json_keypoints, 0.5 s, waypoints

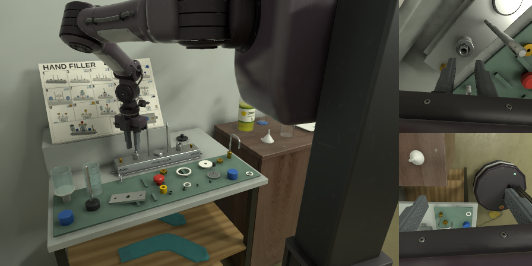R 420 -332 362, -1 0 -100, -96 -26 1, 110. L 528 340 100, 0 0 -100, -68 -73 0, 26. Camera -404 382 531, 88 -28 -39, -31 -95 1
{"right": {"points": [421.4, -332.8, 482.1, 483.2, -315.2, 361.7, 357.7, -349.3, 362.6]}, "left": {"points": [528.9, 340.1, 219.6, 512.8, 323.4, 99.7, 544.2, 357.1, 99.6]}}

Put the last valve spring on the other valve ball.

{"right": {"points": [420.2, -331.2, 483.0, 482.1, -313.7, 362.6, 356.6, -347.8, 363.4]}, "left": {"points": [443.1, 396.2, 192.1, 425.9, 377.7, 72.1, 460.0, 414.3, 72.0]}}
